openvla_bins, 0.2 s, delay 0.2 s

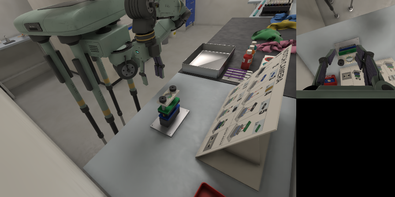R 17 -86 589, 17 75 64, 79 -49 38, 60. Base. Camera 532, -16 -75 -64

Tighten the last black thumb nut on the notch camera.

126 128 128 128 128 128 128 128 128 128
